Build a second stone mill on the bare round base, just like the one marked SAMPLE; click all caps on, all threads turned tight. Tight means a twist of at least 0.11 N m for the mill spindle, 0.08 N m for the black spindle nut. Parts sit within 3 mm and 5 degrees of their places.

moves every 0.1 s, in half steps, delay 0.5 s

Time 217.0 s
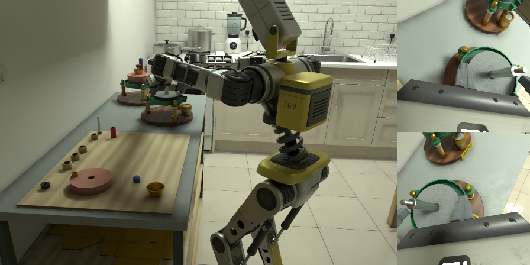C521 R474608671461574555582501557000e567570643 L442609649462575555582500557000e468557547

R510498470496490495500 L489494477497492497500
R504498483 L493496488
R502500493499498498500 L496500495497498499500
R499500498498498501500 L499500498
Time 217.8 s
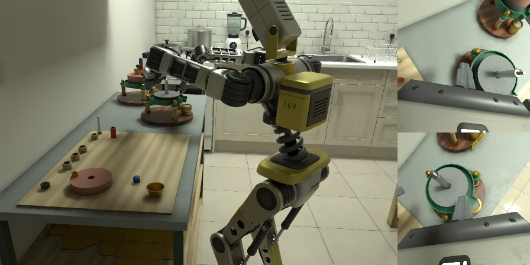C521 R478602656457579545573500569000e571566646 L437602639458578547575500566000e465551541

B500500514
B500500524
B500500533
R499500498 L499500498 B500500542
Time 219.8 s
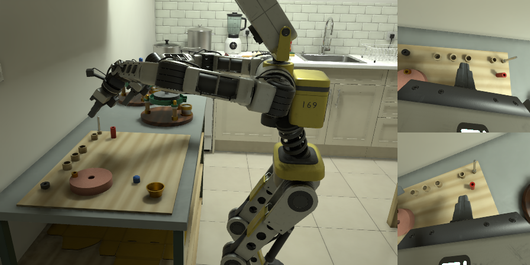C521 R422602570439579509515500599000e503566620 L401602531439578512519500598000e482551471

R501500502 L499500503 B500500538
B500500529
L499500503 B500500520
R499500503 B500500510
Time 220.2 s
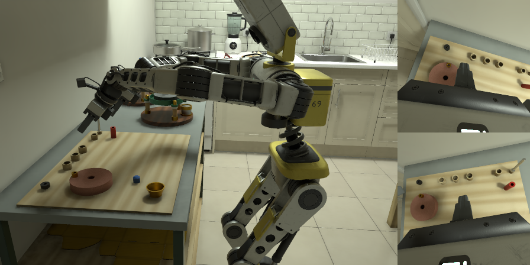C521 R418602538439579496494500600000e487566603 L405602495438578499498500600000e497551453

L499500503
hold
hold
hold
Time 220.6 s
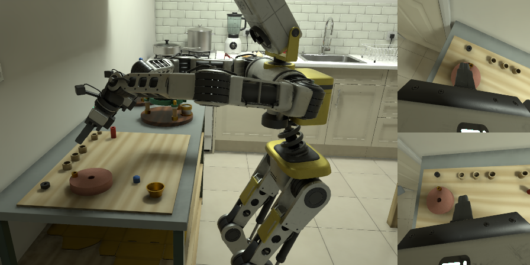C521 R418602519439579489482500598000e479566592 L410602476438578491486500599000e507551445

R496502495 L503506497
R490510491501500502500 L505516491501498502500
R479536480500500504500 L509540484500496504500
R470560473498498507500 L513564478500496504500
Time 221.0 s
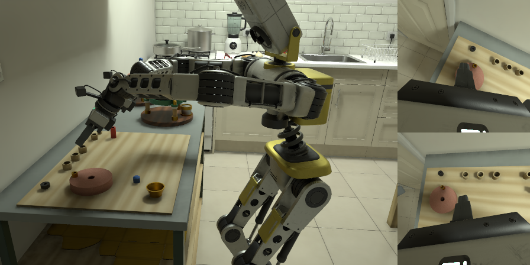C521 R418602517440579488481500598000e478566590 L411602473438578490485500599000e508551444

R466576468 L516576474500496504500
R468576468500498506500 L516574474500496504500
R476564473498500507500 L512558480500496504500
R483546483498500505500 L508540488
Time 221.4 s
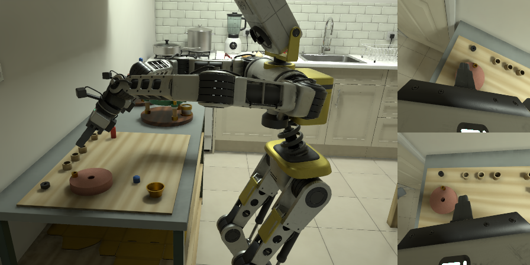C521 R417604515439578488481500598000e478568588 L412605472438577490484500599000e509553442

R488528492 L506524493499498503500
R493516494 L504514494e498502501
R499508496 L503508497e497496503
hold
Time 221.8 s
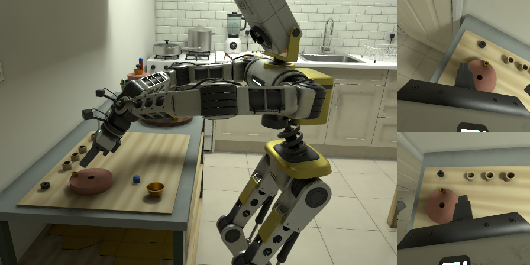C521 R410618509436576487480500598000e478574581 L415619467436576488481500598000e510558438

hold
hold
R499516498 L497514503
R500532496 L497530508
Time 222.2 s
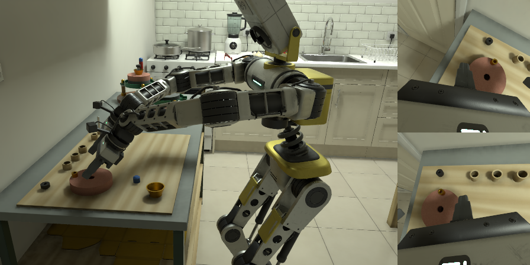C521 R408625507435574486480500598000e479578577 L416625465434574486479500598000e510561437

R500546494 L498546505
R499548496 L499548503
R501540497 L500540504
R502526495 L498526507
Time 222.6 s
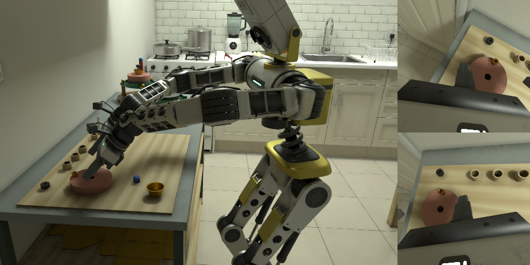C521 R407626506435574486480500598000e479579576 L416626465434574486479500598000e510561437

R503512490 L499512509
R504506488 L498504512
R502502488 L497502514
R502500488 L498500512
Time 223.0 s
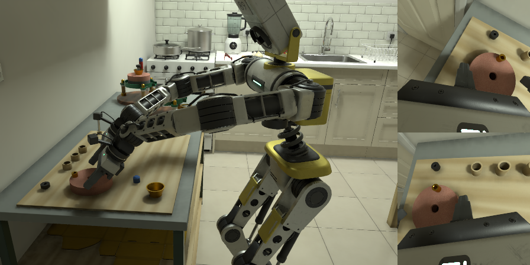C521 R407635506435574486480500598000e480582574 L416635466435574486479500598000e509566439

R502500488500498500500 L498500512502502499500
hold
hold
R502480488 L498482512
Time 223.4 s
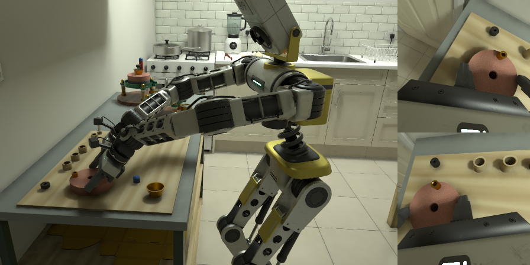C521 R408638504434574487480500598000e481584572 L415637468434574486479500598000e508568441

R502458488 L498458512
R502428488 L497426510
R506408489 L498408512
R504402490 L498404512
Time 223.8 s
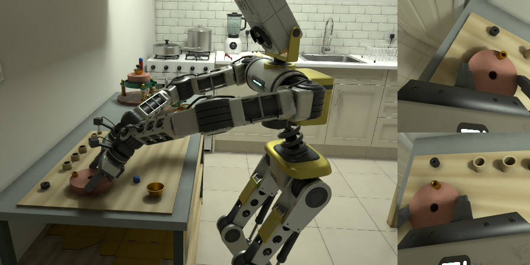C521 R408638504434574488480499598000e481584571 L415637468435574485479501598000e508568442

R504404490 L498404512e509448494
R504404488496498501500 L497404510e511448496
R502402484 L496404506
R501404480 L494404502
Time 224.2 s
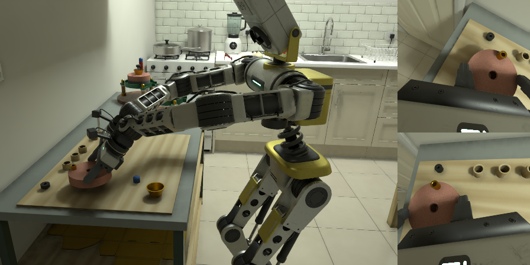C521 R408629504435575488480498598000e480581572 L415628468435575485479501598000e508564440

R499404477496498501500 L492404497501504504500
R499406470496500501500 L490406491501506504500
R497410465496502501500 L486412486503506501500
R496424463 L485424484503506501500
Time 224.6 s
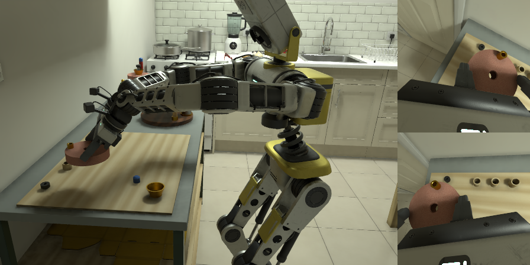C521 R407610504435575488481499598000e479571573 L415610468436575485479501598000e510554439

R498442467498500501500 L489440487
R500460474 L491458495
R503472480 L494472502503504503500
L497484508
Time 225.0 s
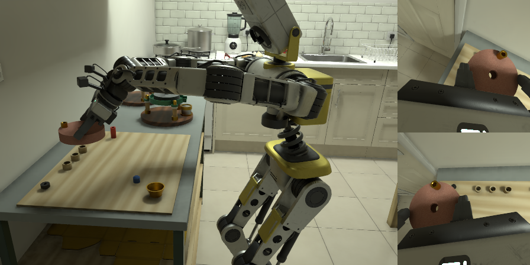C521 R406592500435575489482499598000e479562568 L413591465435575486480501598000e512547438

hold
hold
hold
B500500498
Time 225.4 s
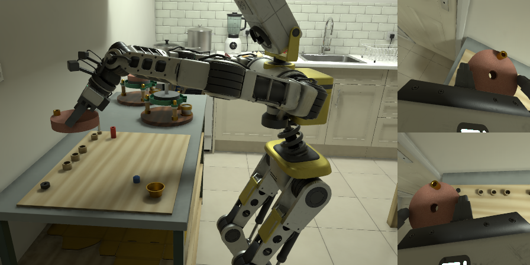C521 R404582496435575490484498599000e483555558 L411582460436575487481501598000e513544439

R505490491496498501500 B500500491
R505490491 B500500482
B500500472
R504492494 L500490515 B500500463
Le501492504 B500500454
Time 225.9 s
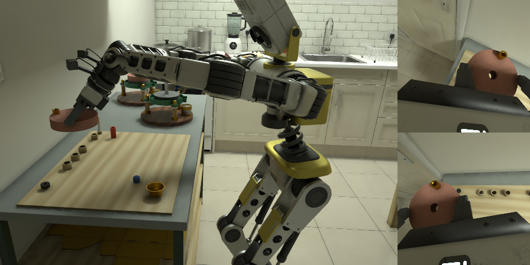C521 R404582496435575490484498599000e484555557 L411581460435575487482501598000e513544439

B500500446
L501490514 B500500439
R503490492 B500500434
L504490516 B500500429
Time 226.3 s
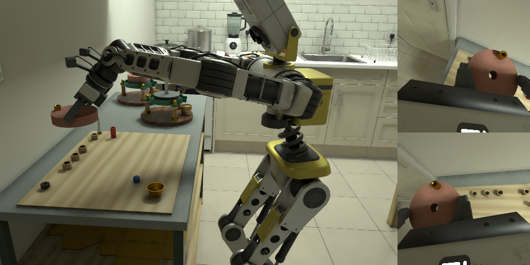C521 R402581507434575495490499600000e485555562 L406581471435575492488501599000e508544442

B500500425
L505490513503504503500 B500500422
R504492490 L505490513 B500500420
R503492490499498503500 B500500420
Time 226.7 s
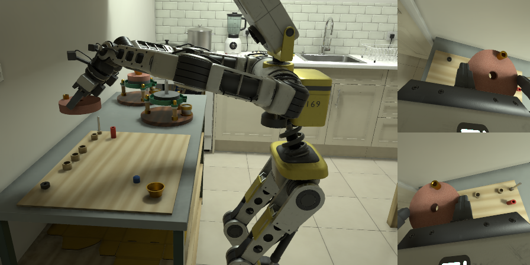C521 R400582542434575508510499599000e493555580 L397581505434575505508501600000e491544459

B500500420
B500500422
R499490487 B500500425
B500500430
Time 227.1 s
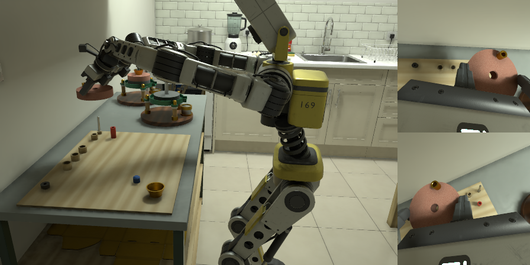C521 R406581577437575521530499595000e503555594 L396582542437575518529501596000e479544475

R499490486 B500500435
B500500442
L509490505 B500500449
B500500456
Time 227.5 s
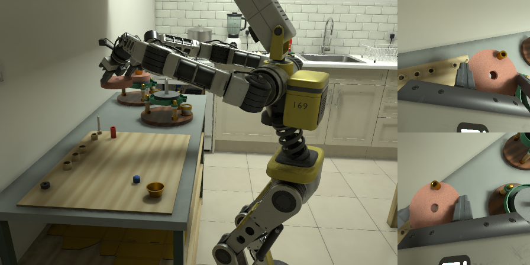C521 R422582617444575536552498585000e520555610 L403582586443575533551501586000e468544500

B500500464
R493492488 B500500474
L508490503 B500500484
R492490484 L507490502 B500500493
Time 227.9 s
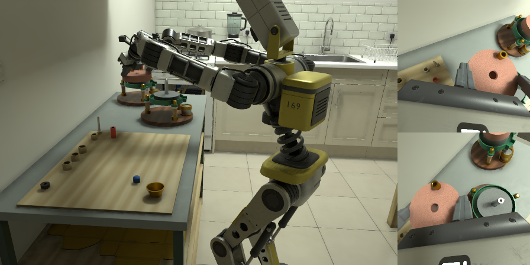C521 R441582645452575546568498574000e537555620 L417582617450575543566501575000e464544522

hold
L509488505
hold
hold
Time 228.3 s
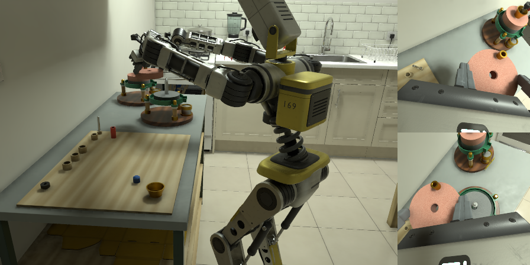C521 R452582657457575550575498567000e546555623 L426582632455575548573501568000e463544534

hold
R509492501 L524490518
R523494515 L540492529
R537494528499496503500 L553492541502502499500
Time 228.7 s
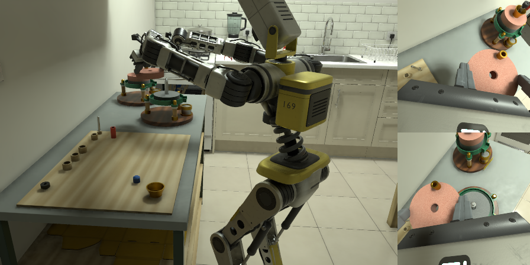C521 R453581657457575551575498566000e547555623 L426582633455575548574501568000e463544535

R540494531 L557492546502500499500
R543494532 L560494547
R542496531499496503500 L560496547
R538500526 L553502541504502500500
R528506517 L545506532
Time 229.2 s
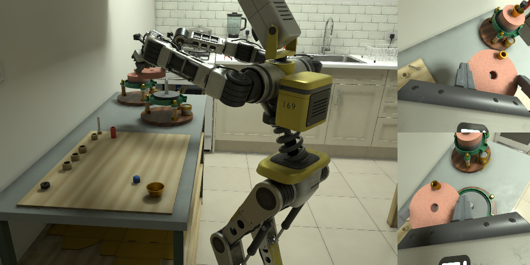C521 R456582660457575551575498566000e550555627 L429582635455575548574501568000e464544537

R513512506 L530510521
R500514496 L517512510504502499500e505500507
R494512490500496504500 L511514506
R494512490 L510512504
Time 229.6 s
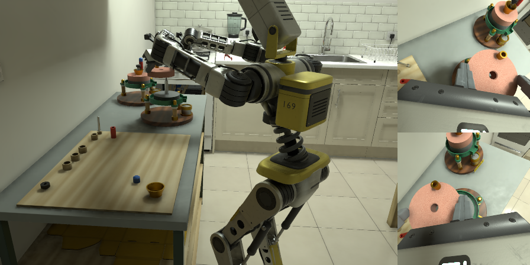C521 R466582669457575550574498567000e560557637 L439582644454575547573501568000e470544546

R494512490 L511514506
R494512490 L510514504
R494508490 L510512504
R494504490 L509506505
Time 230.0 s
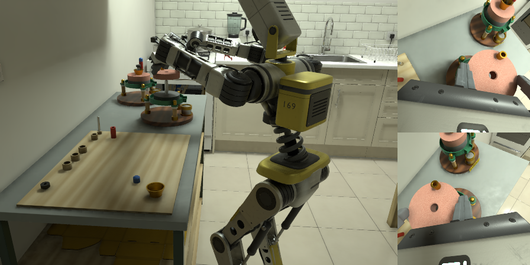C521 R470587672456575550574498567000e566560642 L444587648454575547572501569000e472545549

R494498490
hold
hold
R494508490 L511508506
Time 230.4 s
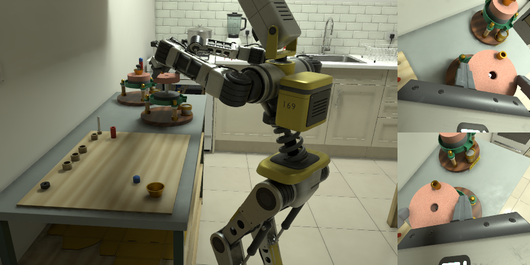C521 R470592673456574550574498567000e566562642 L444591648454575548573501569000e471547549

R494528490 L511528506
R494542490 L511542506
R494542490 L510544504
R496534489 L510536504
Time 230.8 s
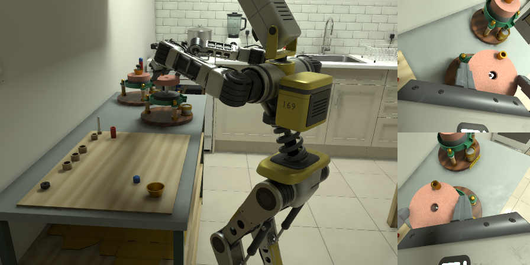C521 R470593673456574550574498567000e566563642 L444593648454575548573501569000e471548549

R494522490 L510524504
R494510491 L511512506
R494504491499498503500 L509506505e501500502
R501496497 L502496499e498490494
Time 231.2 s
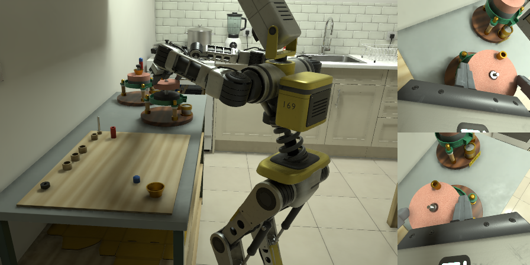C521 R471601673456574550574498567000e567568643 L444600648454575548573501569000e470552550

R508490503 L497490493e493490488
R508472503 L495472493
R504458500 L498460494
R501456491497498499500 L500452489499500498500
